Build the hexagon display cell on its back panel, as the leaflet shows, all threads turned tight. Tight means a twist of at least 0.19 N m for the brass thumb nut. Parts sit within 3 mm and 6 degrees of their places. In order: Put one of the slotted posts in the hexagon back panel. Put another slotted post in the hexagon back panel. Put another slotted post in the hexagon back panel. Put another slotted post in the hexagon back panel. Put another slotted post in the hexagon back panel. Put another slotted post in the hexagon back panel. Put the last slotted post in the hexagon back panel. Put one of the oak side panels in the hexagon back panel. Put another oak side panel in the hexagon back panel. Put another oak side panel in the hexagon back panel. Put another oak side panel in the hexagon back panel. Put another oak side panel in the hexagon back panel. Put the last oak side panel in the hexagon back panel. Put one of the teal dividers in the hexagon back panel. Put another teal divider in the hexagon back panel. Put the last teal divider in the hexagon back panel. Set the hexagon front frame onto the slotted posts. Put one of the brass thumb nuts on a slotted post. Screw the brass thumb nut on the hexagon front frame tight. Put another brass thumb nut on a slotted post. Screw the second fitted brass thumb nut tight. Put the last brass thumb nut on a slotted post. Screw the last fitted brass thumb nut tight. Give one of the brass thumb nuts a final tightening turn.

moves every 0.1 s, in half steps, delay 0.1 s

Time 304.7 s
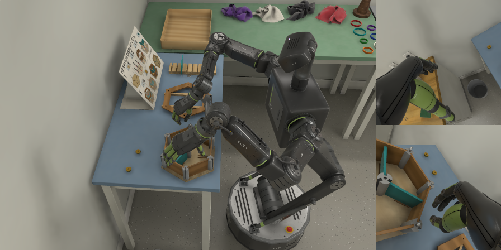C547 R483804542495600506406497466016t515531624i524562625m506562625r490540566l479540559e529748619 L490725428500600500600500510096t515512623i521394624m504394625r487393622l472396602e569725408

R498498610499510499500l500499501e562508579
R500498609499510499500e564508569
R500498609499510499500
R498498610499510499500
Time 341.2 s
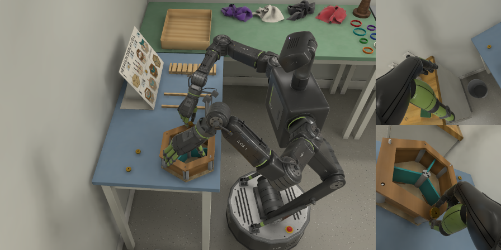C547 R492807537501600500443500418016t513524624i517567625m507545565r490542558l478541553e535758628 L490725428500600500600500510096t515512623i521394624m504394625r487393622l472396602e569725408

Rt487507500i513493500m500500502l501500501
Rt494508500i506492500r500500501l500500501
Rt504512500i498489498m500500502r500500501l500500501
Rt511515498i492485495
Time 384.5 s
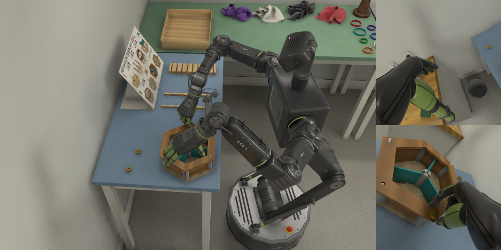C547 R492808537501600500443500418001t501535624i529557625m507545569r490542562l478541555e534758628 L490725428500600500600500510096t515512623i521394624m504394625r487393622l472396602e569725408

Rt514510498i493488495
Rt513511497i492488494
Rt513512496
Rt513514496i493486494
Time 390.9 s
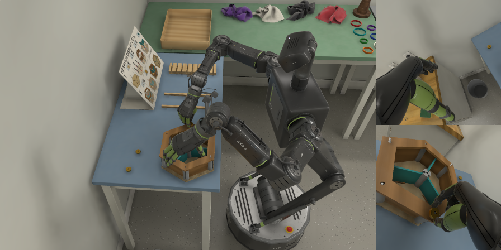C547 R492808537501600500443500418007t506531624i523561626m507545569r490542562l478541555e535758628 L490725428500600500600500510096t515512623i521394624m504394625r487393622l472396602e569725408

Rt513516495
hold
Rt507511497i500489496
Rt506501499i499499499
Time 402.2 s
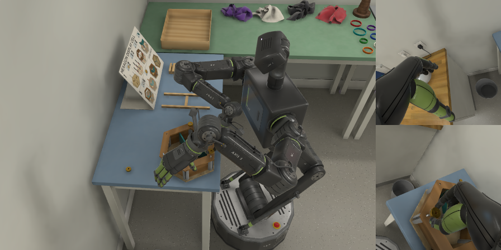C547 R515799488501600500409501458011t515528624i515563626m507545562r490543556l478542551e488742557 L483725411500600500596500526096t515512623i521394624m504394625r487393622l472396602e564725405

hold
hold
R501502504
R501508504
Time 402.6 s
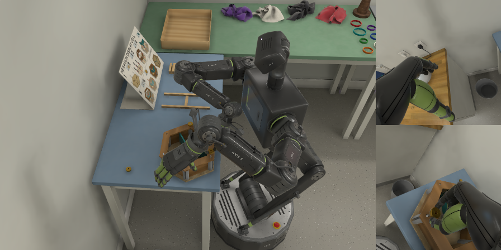C547 R515799488501600501409501458011t515528624i515563626m507545562r490543556l478542551e487743557 L484725411500600500596500526096t515512623i521394624m504394625r487393622l472396602e564725405

R500510503
R501508501
R501508501
R500510503
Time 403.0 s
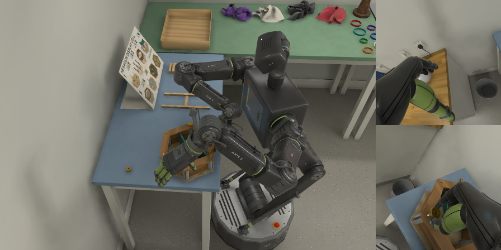C547 R515801488501600501409501458011t515528624i515563626m507545562r490543556l478542551e487744557 L484725411500600500596500526096t515512623i521394624m504394625r487393622l472396602e564725405

R500510503
R501508504
R503506503
R501506501
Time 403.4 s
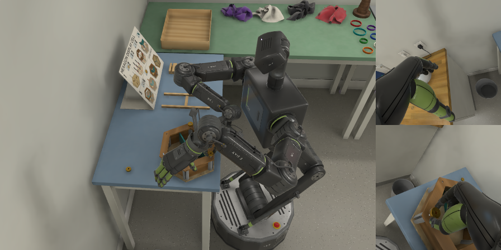C547 R515804489501600501409501458011t515528624i515563626m507545562r490543556l478542551e487746557 L484725411500600500596500526096t515512623i521394624m504394625r487393622l472396602e564725405

R501506501
R500506503
R501506504
R501506504t502516496
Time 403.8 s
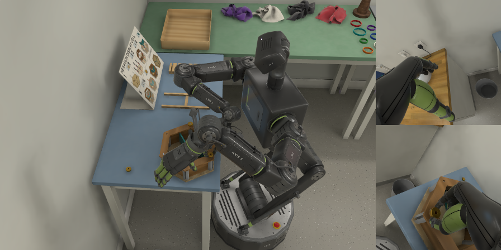C547 R515806488501600501409501458011t515528624i515563626m507545562r490543556l478542551e487747556 L484725411500600500596500526096t515512623i521394624m504394625r487393622l472396602e564725405

R503504503
R501502501
hold
hold
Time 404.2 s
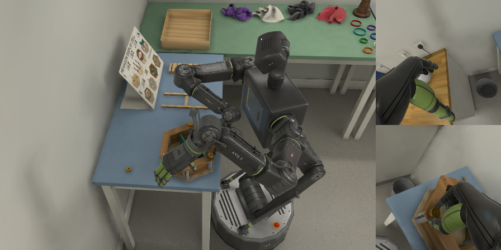C547 R515807489501600501409501458011t515527624i516562625m507545562r490543556l478542551e487748556 L484725411500600500596500526096t515512623i521394624m504394625r487393622l472396602e564725405

Rt502518495i503483494
Rt501507498i501493498m500500501r500500501l500500501
Rt500495500i500504500m500500502r500499502l500499502
Rt498495500i502504500m500500503r500499503
Rt492498500i507502500m500500503l501499502
Rt487503500i512498500r500500502
Rt486507500i513494500m500500502
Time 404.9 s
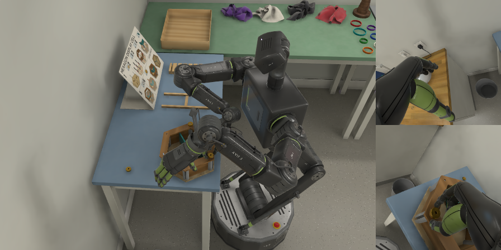C547 R515807489501600501409501458017t510524624i521566626m507545566r490542559l478541553e487748556 L484725411500600500596500526096t515512623i521394624m504394625r487393622l472396602e564725405

Rt491508500i508493500r500500501l500500501
Rt501510500i500490499r500500501
Rt509514499i493486496m500500501l500500501
Rt513515498i492484494r500500501
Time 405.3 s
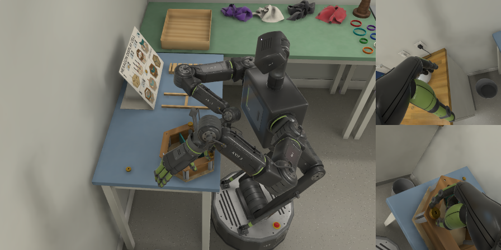C547 R515807489501600501409501458003t501533625i530557625m507545567r490542560l478541554e487748556 L484725411500600500596500526096t515512623i521394624m504394625r487393622l472396602e564725405

Rt514510499i493488495
Rm500500501
Rt514510498i492488495r500500501l500500501
Rt514512496i493487494
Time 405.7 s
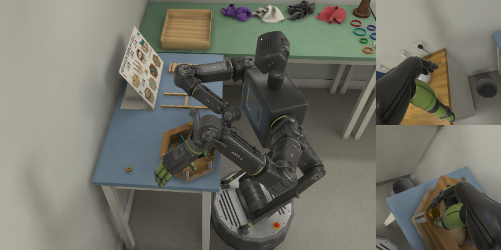C547 R515807489501600500409501458004t504532625i527558626m507545568r490542561l478541555e487748556 L484725411500600500596500526096t515512623i521394624m504394625r487393622l472396602e564725405

Rt514513495i493486493
R503498503t513515495
Rt512517495i495485494
Rt511518494
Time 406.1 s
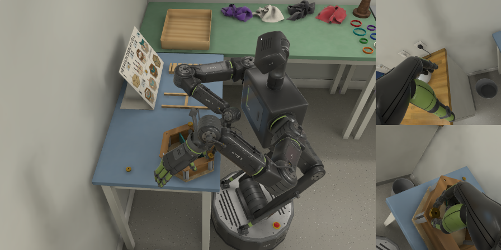C547 R515807489501600501409501458010t510528625i520561626m507545569r490542562l478541556e487748556 L483726411500600500596500526096t515512623i521394624m504394625r487393622l472396602e564725405

hold
Rt502499499i499501500
Rt501496500i499504500
Rt500496500i499504500
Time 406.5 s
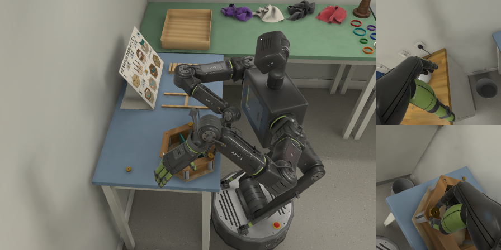C547 R515807489501600501409501458013t516526624i515564626m507545569r490542562l478541556e487748556 L483725411500600500596500526096t515512623i521394624m504394625r487393622l472396602e564725405

Rt495497500i504502500
Rt489501500i511499500
Rt485506500i515495500
Rt487508500i513493500
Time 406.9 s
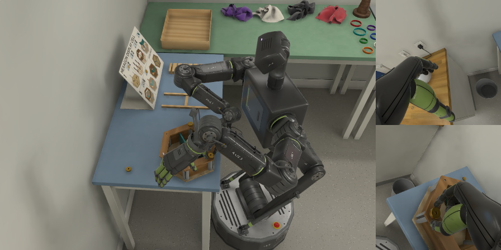C547 R515807488501600500409501458016t508524625i523566626m507545569r490542562l478541556e487748556 L484725410500600500596500526096t515512623i521394624m504394625r487393622l472396602e564725405

Rt496510500i504491499
Rt506513499i495487497
Rt512515498i491484495
Rt514510499i492487495
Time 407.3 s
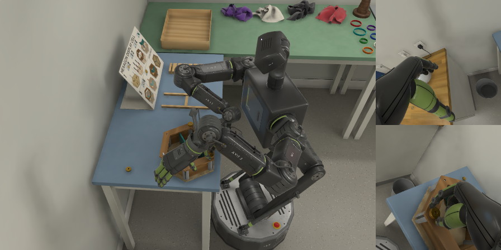C547 R515807489501600501409501458002t502534625i529556626m507545569r490542562l478541556e487748556 L484725411500600500596500526096t515512623i521394624m504394625r487393622l472396602e564725405

Rt514509499i493488495
Rt514510498
Rt514512497i494487494
Rt513513496i493486494
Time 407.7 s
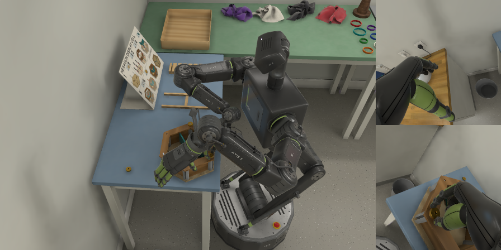C547 R515807489501600500409501458006t505531625i527558626m507545569r490542562l478541556e487748556 L483725411500600500596500526096t515512623i521394624m504394625r487393622l472396602e564725405

Rt513514495i493486493
Rt513516494
Ri497484493
Ri499483494
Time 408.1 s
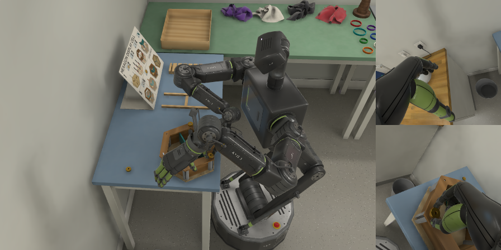C547 R515807489501600501409501458011t512528625i519562626m507545569r490542562l478541556e487748556 L483726410500600501596500526096t515512623i521394624m504394625r487393622l472396602e564725405

Rt503500500i497500500
Rt501497500i499503500
Rt501496500i499504500
Rt498497500i502503500
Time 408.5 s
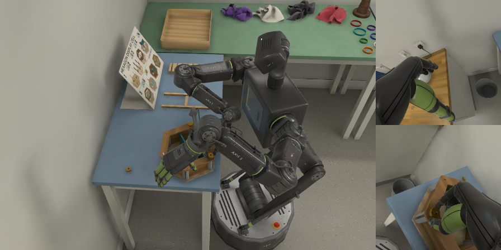C547 R515807489501600500409501458015t516525625i515565626m507545569r490542562l478541556e487748556 L484725411500600500596500526096t515512623i521394624m504394625r487393622l472396602e564725405

Rt491499500i508500500
Rt485504500i513496500
Rt485508500i514493500
Rt492509499i508492499
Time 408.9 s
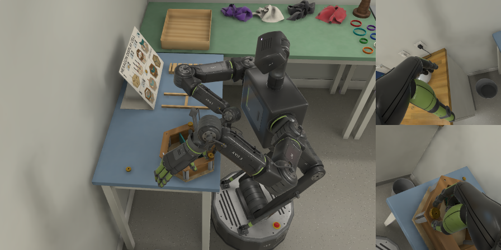C547 R515807489501600500409501458014t504525625i526564626m507545569r490542562l478541556e487748556 L484725411500600500596500526096t515512623i521394624m504394625r487393622l472396602e564725405

Rt503512499i499489498
Rt511515498i493485495
Rt512515498i491484495
Rt513508499i493488495
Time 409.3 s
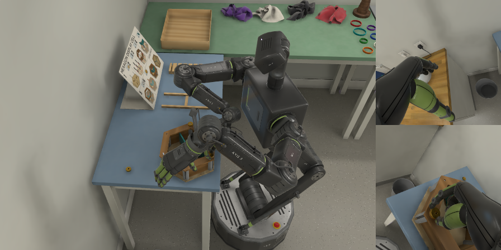C547 R515807489501600501409501458000t502535624i529556625m507545569r490542562l478541556e487748556 L484725410500600500596500526096t515512623i521394624m504394625r487393622l472396602e564725405

Ri493488495
Rt514509498i493488494
Rt514511497i493487494
Rt514513496i493487494
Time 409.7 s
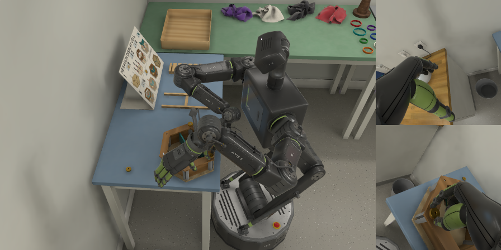C547 R515807489501600500409501458006t506531625i526558626m507545569r490542562l478541556e487748556 L483725411500600500596500526096t515512623i521394624m504394625r487393622l472396602e564725405

Rt513515495i493485494
Rt512517494
Rt510518494i497483494
Rt508519494i500483494
